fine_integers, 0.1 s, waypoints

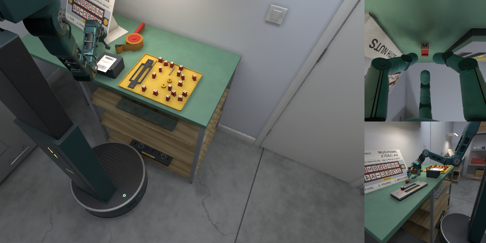R 483 304 953, 9 76 -64, -82 42 38, 31, tips 0 -23 153, 21 12 152, -20 12 153. Base. Camera -354 -683 1836, 52 21 -82, 44 -90 5
48321,30356,95337,-11119,22303,9672,3056,0,-2340,15253,2056,1187,15212,-2043,1180,15255,0,0,0

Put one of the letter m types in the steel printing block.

48351,30318,95245,-11110,22328,9647,3066,0,-2418,15254,2024,1226,15216,-2059,1146,15260,-1,0,-5
